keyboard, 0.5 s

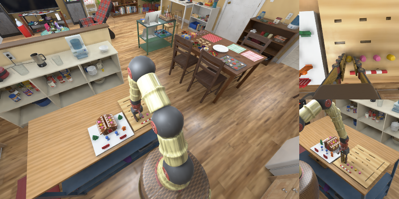R -103 950 530, 0 100 -1, 85 0 53, 24. Base. Camera 1850, 0 78 62, 100 0 0

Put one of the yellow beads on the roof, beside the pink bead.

> x24
